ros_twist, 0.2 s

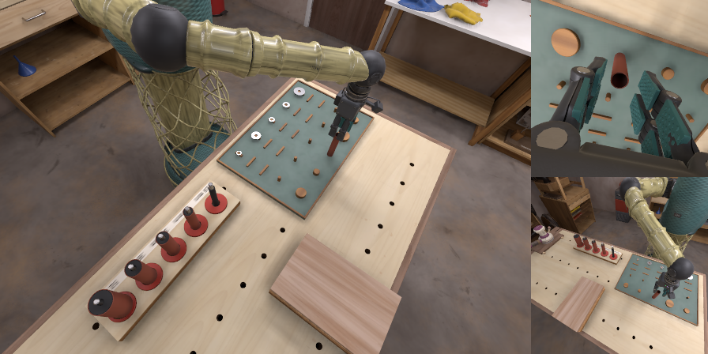R 799 194 1050, 0 0 -100, 26 -96 0, 40. Base. Camera 1072 -383 1697, -37 35 -86, 63 78 4

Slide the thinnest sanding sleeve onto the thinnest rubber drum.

twist: {linear: {x: 0.001, y: -0.005, z: -0.043}, angular: {x: -0.03, y: -0.03, z: 0.00}}
gripper: {position: 0.040}
cmd_vel: {linear: {x: 0.000, y: 0.000}, angular: {z: 0.00}}
